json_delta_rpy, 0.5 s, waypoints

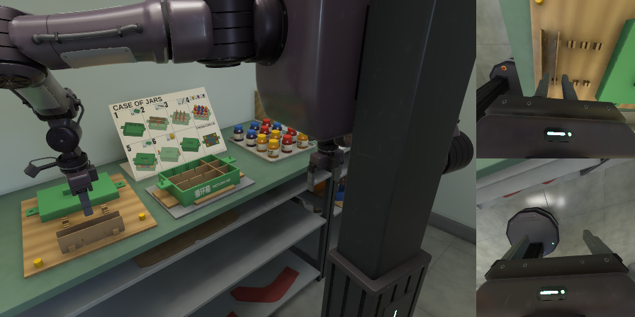R 285 -244 805, 0 0 -100, 0 -100 0, 110. L 406 494 898, 0 0 -100, 100 9 0, 25. Base. Camera -378 443 1349, 80 -42 -43, -48 -88 -4

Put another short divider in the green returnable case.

{"right": {"position": {"x": 0.1, "y": -0.3, "z": -0.1}, "rotation": {"roll": 0.1, "pitch": 0.0, "yaw": 0.0}}, "left": {"position": {"x": -1.7, "y": 4.7, "z": -10.3}, "rotation": {"roll": 0.1, "pitch": -0.4, "yaw": 0.9}}}
